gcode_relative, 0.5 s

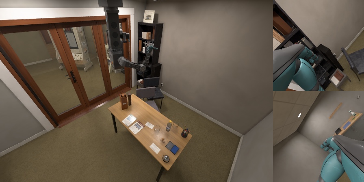R 363 -542 1026, 8 -100 -3, -100 -8 -1, 96, tips 15 -22 118, 21 116 118, 4 117 120, -12 117 116. L 375 515 884, 0 0 -100, -100 0 0, 96, tips 15 12 123, 21 -106 124, 4 -106 125, -13 -107 122. Base. Camera -413 -1755 1465, 32 72 -62, 91 -40 1

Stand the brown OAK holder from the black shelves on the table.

M100 (base) 60.7 20.8 11.4
